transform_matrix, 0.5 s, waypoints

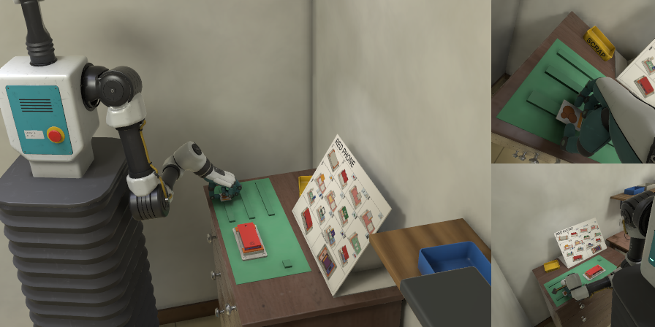R 306 -379 7, 0 -1 -100, 27 -96 1, 19, tips 17 23 106, 17 70 108, 6 44 69, -10 41 61, -22 40 55. Base. Camera -1449 -735 1196, 85 14 -51, 13 -99 -5
matrix: 0.963 0.271 0.002 0.306 0.271 -0.963 -0.008 -0.379 0.000 0.008 -1.000 0.007; gripper: 0.019; thumb: 0.017 0.023 0.106; index: 0.017 0.070 0.108; middle: 0.006 0.044 0.069; ring: -0.010 0.041 0.061; little: -0.022 0.040 0.055
base: 0.000 0.000 0.000

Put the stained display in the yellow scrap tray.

matrix: 0.825 0.565 0.005 0.348 0.565 -0.825 -0.011 -0.557 -0.002 0.012 -1.000 0.037; gripper: 0.015; thumb: 0.017 0.025 0.106; index: 0.017 0.067 0.107; little: -0.021 0.040 0.055
